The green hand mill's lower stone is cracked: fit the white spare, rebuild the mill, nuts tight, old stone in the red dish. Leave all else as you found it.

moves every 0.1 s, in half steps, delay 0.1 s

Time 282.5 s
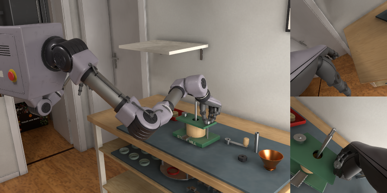C518 R562632553500600499580501560020t513529624i522565625m505562624r488543555l472540551e490602479 L401626677500600500443500418096t515512623i526395624m505394625r484394622l460398603e358620596

R506498502500554500500
R504498502498554500500t509531488
R506498502498554500500t510533486i499486495m500489495
R506498502498544498500
hold
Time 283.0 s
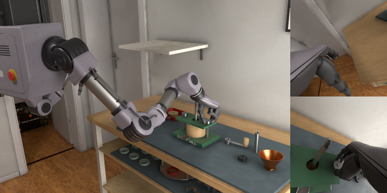C518 R562632554500600500598500520020t511529624i522564624m505562624r488543555l472540551e485609492 L401626677500600500443500418096t515512623i526395624m505394625r484394622l460398603e358620596

Rt513533486
hold
hold
Rt507518495i499493498m500494498
R506496502t499500500i500499500m500500501
Ri500501500m500501500
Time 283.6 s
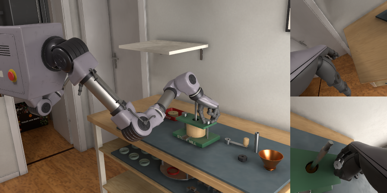C518 R562632554500600499598500517021t511528624i522564624m505562624r488543555l472540551e484610493 L401626677500600500443500418096t515512623i526395624m505394625r484394622l460398603e358620596

Rt500500499
R502500500500502502500i500502500m500502499
Rt501502499i500502500m500502500
R502498500t502498500i500505500m500505500r500500501
R500496502t504494501i501509501m500509501r500498505l500499504
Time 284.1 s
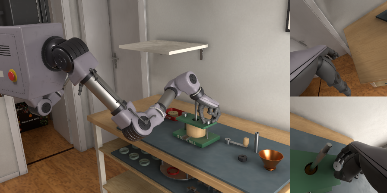C518 R563632554500600500599500516026t509524624i522566625m505565624r488543555l472540551e485610493 L401626678500600500443500418096t515512623i526395624m505394625r484394622l460398603e358620596

R500486502t506490501i501512501m500512501r500497506l501498505
R500472498t506487500i501513501m500513501r500497507l501498506
R507446490t502489500i501513500m500512500r500499506l500499504
R515428481t500491500i501512500m500512500l500500503
R536438456500502500500t499491500i501512500m500511500l500500502
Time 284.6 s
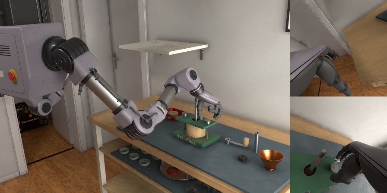C518 R563626553500600499599500516056t516511624i524582626m505580625r489539563l473538557e487608493 L401626678500600500443500418096t515512623i526395624m505394625r484394622l460398603e358620596

R556466431500506500500t499490500i501511500m500511500
R567492411500506500500t500489500i501511500m500511500r500500501
R569502410500506500500t500489500i501510500m500511500
R569514411500506500500t500490499i501509499m500511500
R569522413500506500500t500493499m500508500
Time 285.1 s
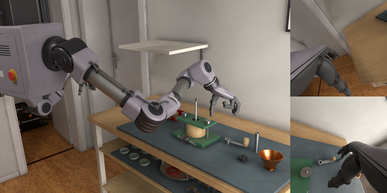C518 R579618534500600499599500512093t515493624i526603625m505600625r489540566l473538559e499589472 L401626677500600500443500418096t515512623i526395624m505394625r484394622l460398603e358620596

R567532415500506498500m500505500
R564540417500506498500
R562546419500506498500
R562548419500506500500
R562548421500506498500
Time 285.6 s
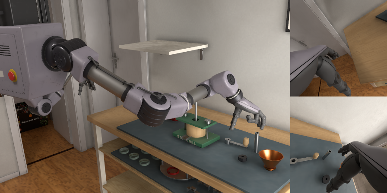C518 R594626514500600500600500507096t515488623i526606624m505606625r489540566l473538559e500584468 L401626678500600500443500418096t515512623i526395624m505394625r484394622l460398603e358620596

R562548423500506498500
R551542437
R539532452498502498500
R526524469498502498500
R515516483
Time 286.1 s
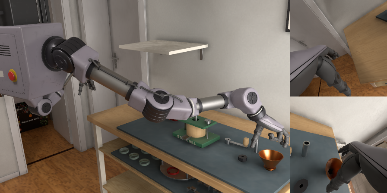C518 R609636496500600500600500503096t515488623i526606624m505606625r489540566l473538559e504584479 L401626678500600500443500418096t515512623i526395624m505394625r484394622l460398603e358620596

R506510494
R502504498
hold
hold
hold
R500500500
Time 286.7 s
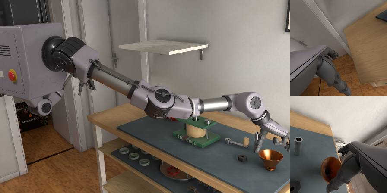C518 R611639494501600499600499503096t515488623i526606624m505606625r489540566l473538559e505584483 L401626678500600500443500418096t515512623i526395624m505394625r484394622l460398603e358620596

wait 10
R498510502500500502500
R496520502
R496528502
R498530502
R500524502502502500500
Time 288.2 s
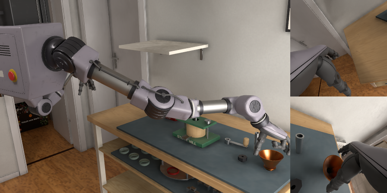C518 R610644494500600499600500503096t515488623i526606624m505606625r489540566l473538559e505585486 L401626677500600500443500418096t515512623i526395624m505394625r484394622l460398603e358620596

R500516502
R500508500500500500500
R500504500
hold
hold
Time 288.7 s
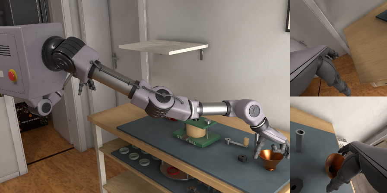C518 R610646494499600500600501502096t515488623i526606624m505606625r489540566l473538559e505585488 L401626678500600500443500418096t515512623i526395624m505394625r484394622l460398603e358620596

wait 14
Rt500503501i500498501
Rt500508501i499492501m500496500
Rt500509501i499489501m500493500
Ri499488500m500490500
Rt500505500i500496500m500489500
Rt500501500i500497500m500495500
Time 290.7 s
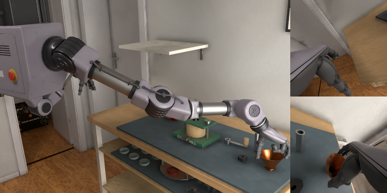C518 R610646494499600500600501502084t515497624i525593625m505598625r489540566l473538559e505585488 L401626678500600500443500418096t515512623i526395624m505394625r484394622l460398603e358620596

Ri500501500m500495500
Rt500505501i500496500m500499500
Rt500512502i500494501m500497500r500500497l500500498
Rt501517501i499491501m500496500
Rm500495500r500500497l500500497
R500500498i499490501r500500497
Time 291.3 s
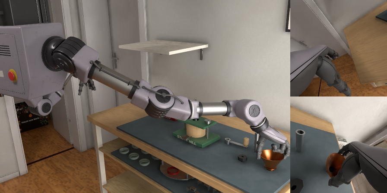C518 R610646494499600500600501502077t515501625i525593625m505592625r489540564l473538558e505585488 L401626678500600500443500418096t515512623i526395624m505394625r484394622l460398603e358620596

Rr500500497l500500498
R500492498r500500497l500500498
R500478500r500500497l500500498
R498456506
R493436516r500501497l500501498
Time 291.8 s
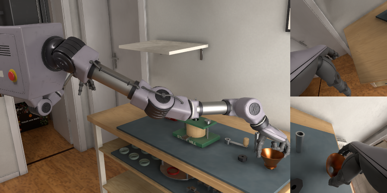C518 R610642495500600500600500502076t515501625i525593626m505592626r489540559l473538554e505585484 L401626678500600500443500418096t515512623i526395624m505394625r484394622l460398603e358620596

R486432529500494498500
R480446543500484500500
R471454561500474500500r500501499l500501498
R464452578502470500500
R459450586502470500500
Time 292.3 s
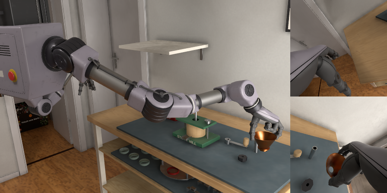C518 R603627507501600500598499517076t515501625i525593626m505592626r488541556l472539551e503582472 L401626678500600500443500418096t515512623i526395624m505394625r484394622l460398603e358620596

R457450588502472502500r500502499l500501499
R457448590500470502500
R457448590500470500500
R455448590502470500500
R453450586502468502500
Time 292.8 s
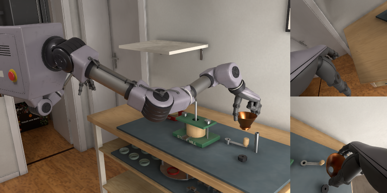C518 R592614530501600500591500542076t515501625i525593626m505592626r488543555l472540550e503582474 L401626678500600500443500418096t515512623i526395624m505394625r484394622l460398603e358620596

R450448583500468502500
R444448581500468500500
R436448577502470500500
R430450568502472502500
R429450564500472502500
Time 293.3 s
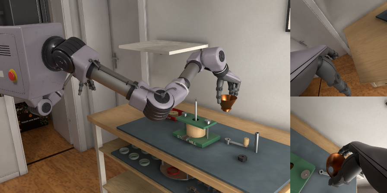C518 R576601550500600500576500565076t515501625i525593626m505592626r488543555l472540550e504585481 L401626678500600500443500418096t515512623i526395624m505394625r484394622l460398603e358620596

R423448562500472502500
R421450558500472500500
R419452556500472500500
R429468546500476502500
R442488539500480502500
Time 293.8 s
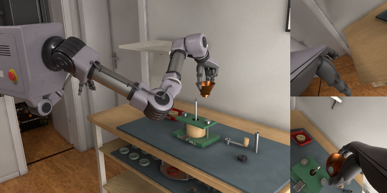C518 R558590563501600500559500580076t515501625i525593626m505592626r488543555l472540550e504587488 L401626677500600500443500418096t515512623i526395624m505394625r484394622l460398603e358620596

R463528524500486502500
R481568513
R496596502
R500606500
R500596500
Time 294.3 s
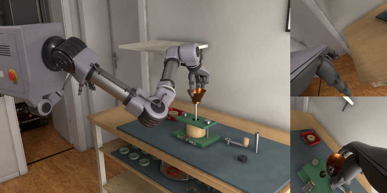C518 R551606568500600499553501585076t515501625i525593626m505592626r488543555l472540550e497597488 L401626677500600500443500418096t515512623i526395624m505394625r484394622l460398603e358620596

R500580500
R500552500
R500530500
R500514500
R502506500
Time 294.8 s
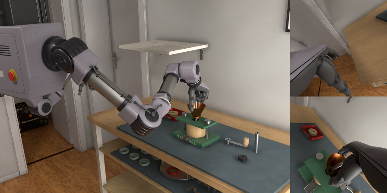C518 R551620568500600500553500585076t515501625i525593626m505592626r488543555l472540550e492602487 L401626678500600500443500418096t515512623i526395624m505394625r484394622l460398603e358620596

R502502500
hold
hold
R494502496508498494500
R490506491515494489500
R491510487517496489500
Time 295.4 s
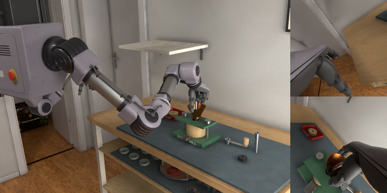C518 R551620568501600502552498585076t515501625i525593626m505592626r488543555l472540550e492602485 L401626678500600500443500418096t515512623i526395624m505394625r484394622l460398603e358620596

R494508492517498491500
R496504496512500495500
R498504496
R498502496
R498504496
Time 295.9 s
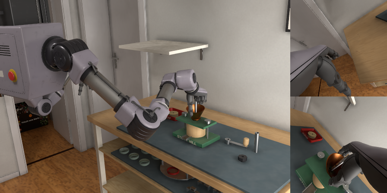C518 R549622566508599513550485585076t515501625i525593626m505592626r488543555l472540550e491598472 L401626677500600500443500418096t515512623i526395624m505394625r484394622l460398603e358620596

R500504500496500502500
R502504502492500504500
R504502508490500505500
R506504508488500507500
R508506508488500507500
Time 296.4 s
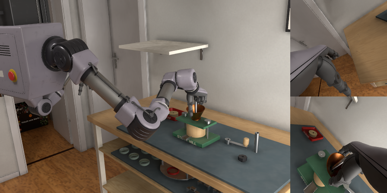C518 R549623566505600508550491586075t515502625i525591626m505590626r488543555l472540550e491601478 L401626678500600500443500418096t515512623i526395624m505394625r484394622l460398603e358620596

R507508510488500507500
Rt500511501
R500508500496500502500t500508501i500494500m500498500
Rt500504500i500496500m499500500
R500506498t500503500m500501500
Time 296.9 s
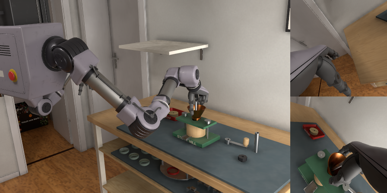C518 R550623568501600501551498586072t515503625i525591625m505590626r488543555l472540550e491603485 L401626678500600500443500418096t515512623i526395624m505394625r484394622l460398603e358620596

Rt500502500r500499501l500500501
Rt500501501i500497501m500502500
Rt500500501i500498501m500502500r500499502l500499502
Rm500503500r500499503l500499502
Rt500505500i500495500m500499500r500499503l500499503
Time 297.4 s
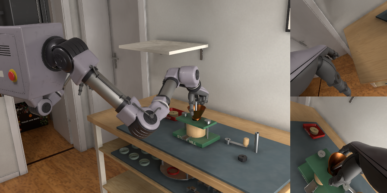C518 R550624568501600501551499586076t515501625i525592626m505592626r488542557l472540552e491603486 L401626678500600500443500418096t515512623i526395624m505394625r484394622l460398603e358620596

R500496500t500511500i500492500m500496499l500500501
R500492500t500513500i500492500m500495499r500501499l500500499
R500490500t501513500i500490500m500495500r500501498l500501498
R500492500t501509500i500492500r500501497l500501498
R500494500t501505500i500494500m500498500
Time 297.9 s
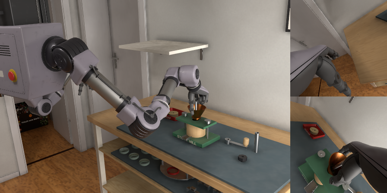C518 R550623567501600500551499586070t514505625i524590625m505589625r488542558l472540552e491602485 L401626678500600500443500418096t515512623i526395624m505394625r484394622l460398603e358620596

Rt501504500i500496501m500499500
Rt501503500i500497501m500501500r500500501l500499501
Rt500502500m500502500r500499503l500499502
R500500500500500498500t500501500i500497500m500502500r500499504l500499503
R494504500505500488500r500499504l500499503
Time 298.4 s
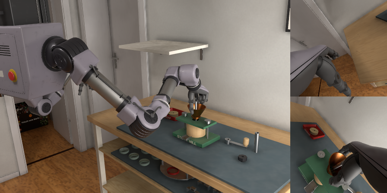C518 R550622567501600501551499586072t515503624i524590625m505590625r488542558l472539553e491602485 L401626678500600500443500418096t515512623i526395624m505394625r484394622l460398603e358620596

R488508497509500480500t500501500i500498500r500499503l500499503
R488510493513500481500r500499503
R494506494515500487500
R498506496510500493500l500500501
R498506498r500500501
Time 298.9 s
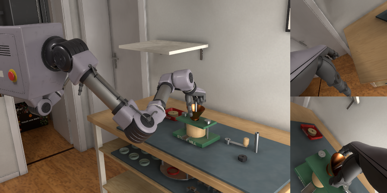C518 R549623567514598510550484585073t515502624i524589625m505591625r489541563l473538556e488603475 L401626678500600500443500418096t515512623i526395624m505394625r484394622l460398603e358620596

R496506498l500500501
R496504496
R500504496496500502500i500499500r500500501
R502504502494500506500i500502500
R504504508490500507500t500499500i500503500r500499502l500499502
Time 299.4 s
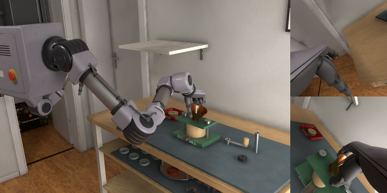C518 R549625566514599509550485586072t515503624i524588625m505591625r489541564l473538557e488603476 L401626677500600500443500418096t515512623i526395624m505394625r484394622l460398603e358620596

R504504508488500507500
hold
Rr500500501
hold
Rt500498500i500502500m500502500
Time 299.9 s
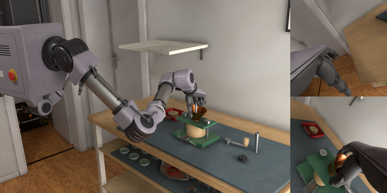C518 R549625567510599503550492586074t515503624i525591625m505591625r489540566l473537559e488605482 L401626677500600500443500418096t515512623i526395624m505394625r484394622l460398603e358620596

Rt500495500i500505500m500505500
R500498500t500492500i501508500m500509500
Rt500490500i501510500m500510500
Rt500492500i501506500m500508500
Ri500504500m500505500
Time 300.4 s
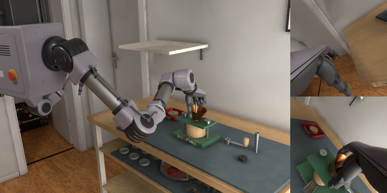C518 R549625567510599503550492586094t514492624i526602625m505601625r489540566l473537559e488605482 L401626678500600500443500418096t515512623i526395624m505394625r484394622l460398603e358620596

hold
R500498500
R502498500502500502500
R506498498505500512500
R512496495509498522500
